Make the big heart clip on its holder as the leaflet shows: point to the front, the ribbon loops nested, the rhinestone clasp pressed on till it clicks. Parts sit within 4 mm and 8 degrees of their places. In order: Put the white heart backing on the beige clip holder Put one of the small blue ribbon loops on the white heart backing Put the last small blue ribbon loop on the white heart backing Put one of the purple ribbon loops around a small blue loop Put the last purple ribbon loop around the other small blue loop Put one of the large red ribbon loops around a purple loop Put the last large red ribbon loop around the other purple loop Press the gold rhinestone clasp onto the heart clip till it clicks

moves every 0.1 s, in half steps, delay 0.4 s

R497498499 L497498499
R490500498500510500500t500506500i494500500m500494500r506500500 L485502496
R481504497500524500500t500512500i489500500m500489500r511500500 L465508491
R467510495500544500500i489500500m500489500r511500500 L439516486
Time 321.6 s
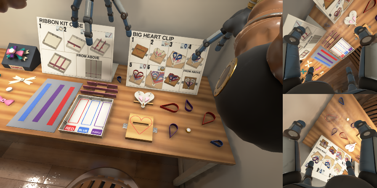C548 R583569358500600500402500519195t500390679i609500679m500609679r391500679e533523269 L463559385500600500598500481196t500610679i610500679m500390679r390500679e417521298

R456514494500562500500t500509500i489500500m500489500r511500500 L413522482
R448516492500574500500t500506500i489500500m500489500r511500500 L396528479
R447518493502576499500t500505500i489500500m500489500r511500500 L394530478
R447520495500576500500t500505500i489500500m500489500r511500500 L394530478
R449518494500578500500t500507500i489500500m500489500r511500500 L394528478
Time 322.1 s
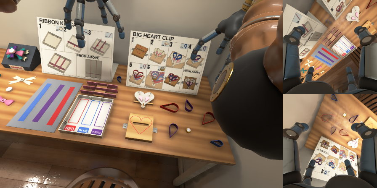C548 R578571357500600500410500543177t500402679i598500679m500598679r402500679e532523267 L454561383500600500598500481196t500610679i610500679m500390679r390500679e414523294

R449520494500578500500t500508500i489500500m500489500r511500500 L394530479
R449520494501578502500t500508500i489500500m500489500r511500500 L394530479
R447518495501576502500t500508500i489500500m500489500r511500500 L396528479
R447518493500576500500t500509500i489500500m500489500r511500500 L401526479
R449520494500578500500t500509500i488500500m500488500r512500500 L415522481
